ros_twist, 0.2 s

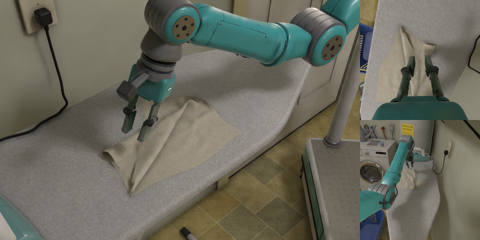R 983 474 959, 30 18 -94, 90 -38 21, 24. Camera 854 1068 1521, 5 -74 -67, -100 -7 0

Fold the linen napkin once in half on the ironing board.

twist: {linear: {x: 0.009, y: -0.188, z: 0.006}, angular: {x: 0.07, y: 0.21, z: 0.67}}
gripper: {position: 0.024}
